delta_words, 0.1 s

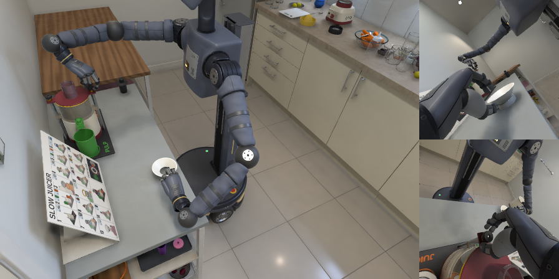R -520 703 1060, 0 100 0, 98 0 -19, 31, tips 15 23 125, 23 70 125, 7 70 126, -10 40 66, -22 39 60. L -129 915 708, -36 59 72, 26 81 -53, 30, tips 15 -24 124, 23 -69 126, 6 -69 125, -10 -40 66, -21 -39 60. Base. Camera 1718, 3 69 72, 100 -4 0

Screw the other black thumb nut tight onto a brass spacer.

R down 1 close 2t500503500i500498500m500497500r500500499l500500500 L right 0 close 1t500500499m500500500r500500500l500500501 B500500500
